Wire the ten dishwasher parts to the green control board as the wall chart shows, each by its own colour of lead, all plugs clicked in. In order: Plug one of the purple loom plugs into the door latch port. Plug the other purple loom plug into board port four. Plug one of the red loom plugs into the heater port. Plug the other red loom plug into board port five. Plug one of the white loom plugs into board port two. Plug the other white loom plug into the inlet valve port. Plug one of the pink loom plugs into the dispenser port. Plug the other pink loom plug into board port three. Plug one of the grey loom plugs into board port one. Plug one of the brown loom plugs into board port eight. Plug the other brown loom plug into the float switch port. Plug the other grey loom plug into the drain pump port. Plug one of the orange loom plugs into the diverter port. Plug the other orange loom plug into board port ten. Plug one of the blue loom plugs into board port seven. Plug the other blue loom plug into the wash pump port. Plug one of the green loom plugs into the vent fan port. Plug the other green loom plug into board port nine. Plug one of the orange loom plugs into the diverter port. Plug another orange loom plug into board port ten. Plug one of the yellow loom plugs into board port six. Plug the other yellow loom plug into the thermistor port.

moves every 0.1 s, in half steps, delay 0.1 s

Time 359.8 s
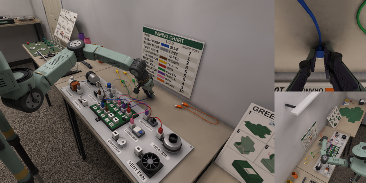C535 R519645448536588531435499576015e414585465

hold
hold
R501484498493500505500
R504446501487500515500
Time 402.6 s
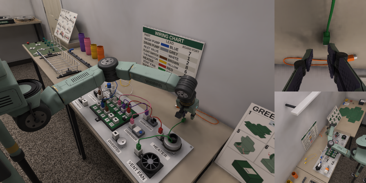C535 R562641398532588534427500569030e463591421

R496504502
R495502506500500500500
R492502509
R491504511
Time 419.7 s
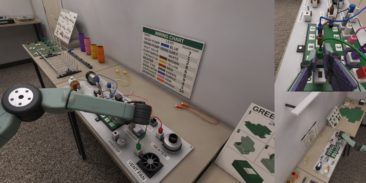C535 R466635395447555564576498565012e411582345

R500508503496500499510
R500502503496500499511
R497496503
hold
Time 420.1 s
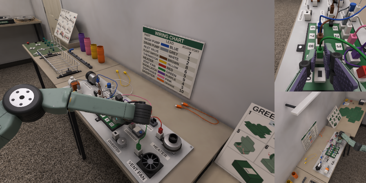C535 R467636395447556564576498565019e411582345

hold
R505496494
R525476471
R545452446
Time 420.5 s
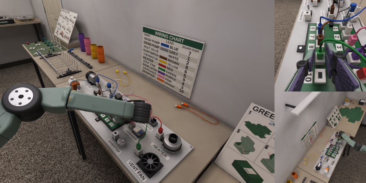C535 R467635395447557563576498565023e412581344

R552444434
R539452441
R505462440e501456477
R472470441e474438488
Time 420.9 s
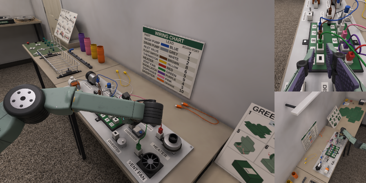C535 R476624382448557563576498564023e418575338

R466482462e474454496
R483494485
hold
hold
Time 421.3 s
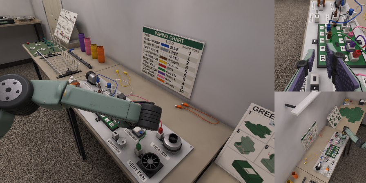C535 R471621376448557564577498564023e414569338

R500490500489508509520
R500482500481518518500
R502476501477524523500
R499476502477524523500
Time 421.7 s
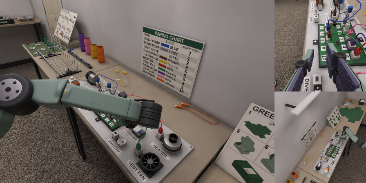C535 R471620376448558563580507560030e414569337

R500476500476522521500
R500478500476522521500
R500478500477524523500
R499478502477524523500
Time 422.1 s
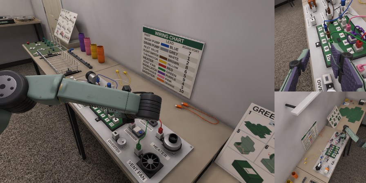C535 R471614376449561561586531540043e413565336

R500476500477524523500
R502478501476524521500
R504478501476524521500
R506478502477524523500
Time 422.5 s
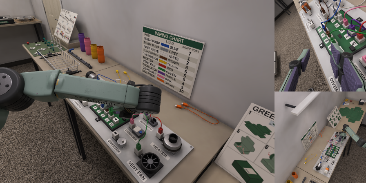C535 R471610376450563560585548521043e412564336

R509478502479526521500
R510480504479526521500
R513482503477526520500
R516486503476526521500
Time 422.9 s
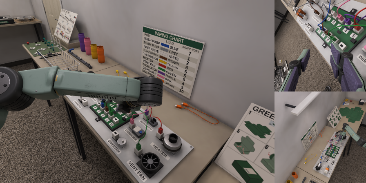C535 R473606377451565558578562498043e413563334

R517490505477526520500
R520494504479526521500
R522498506480526520500
R522502506480526520500
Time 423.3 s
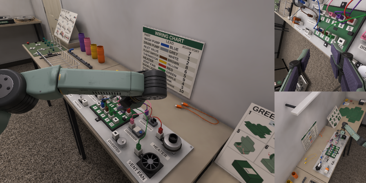C535 R477603378451567556564571470043e418564332

R519508506477528520500
R517510505479526518500
R510508504487516512500
R503502503496506505500
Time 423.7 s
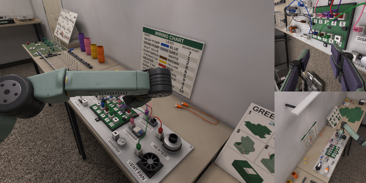C535 R481605379452569554547572449043e421567331

R500500500
hold
B501500500
B506499500
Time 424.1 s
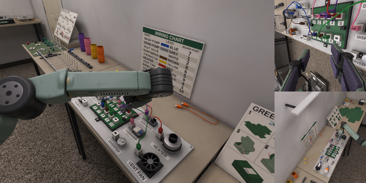C535 R481605379452569554546572448043e421567331

B515497500
B527494500
B539492500
B549490500
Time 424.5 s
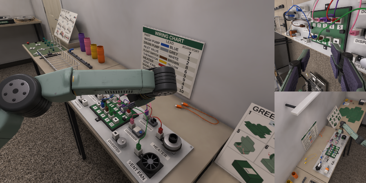C535 R485604381453569554546572448043e426567334

B557489500
B563487500
B567486500
B569485501
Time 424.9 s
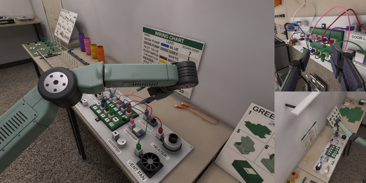C535 R505605393453569554546572448043e445567345

B568486501
B566486500
B561488500
B556489500
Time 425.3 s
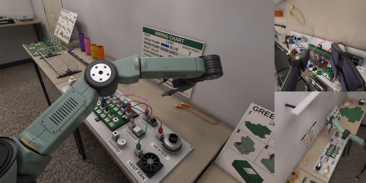C535 R533605409452569554546572448043e476567362

B550490500
B539491500
B529494500
R498496499 B517496500
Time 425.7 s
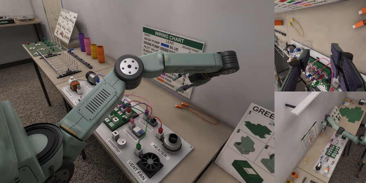C535 R550605418452569554546572448043e491567371

hold
hold
hold
hold
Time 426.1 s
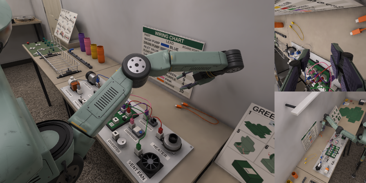C535 R552605419452569554546572448043e493567372

hold
hold
hold
R506504502491510508500
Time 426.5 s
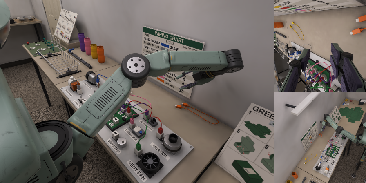C535 R552605419452569554546572448043e492567371

R510510504483522517500
R513516503479528518500
R510518504479528518500
R509520502479528518500
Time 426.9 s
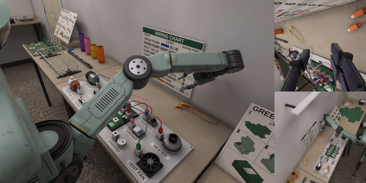C535 R554607420453571553530569434043e495569371

R507522501479528518500
R504522501479528518500
R503522503479530518500
R502522501480530517500
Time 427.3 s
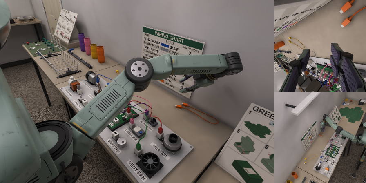C535 R555611421454573551507560420043e495571372

R503522500480528517500
R503522500480528517500
R504522501480528517500
R503522503478530516500
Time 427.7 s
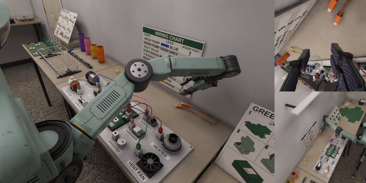C535 R556615421455574550485549414043e495572373

R503520503478530516500
R502520501480530517500
R504522501480530517500
R504522501480530517500
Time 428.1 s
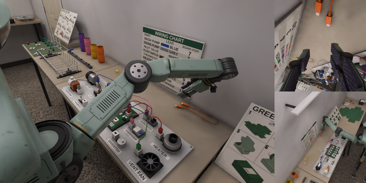C535 R556620421457576548462532413043e495574374

R504522501481530515500
R503526500481530515500
R503530503481530515500
R506540502480530514500
